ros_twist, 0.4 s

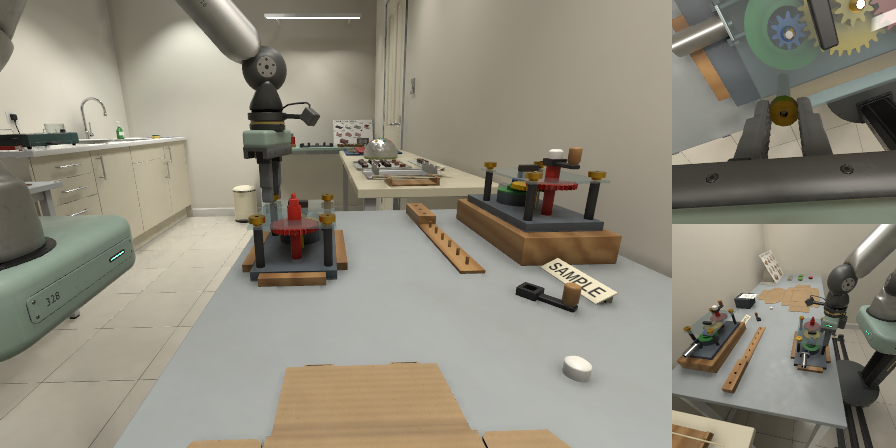R 365 264 899, -1 0 -100, -32 -95 0, 22. Base. Camera 451 -409 1029, 5 96 -28, 100 -6 -1

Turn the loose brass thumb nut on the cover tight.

twist: {linear: {x: 0.000, y: 0.000, z: -0.003}, angular: {x: 0.00, y: 0.00, z: -2.25}}
gripper: {position: 0.017}
cmd_vel: {linear: {x: 0.000, y: 0.000}, angular: {z: 0.000}}
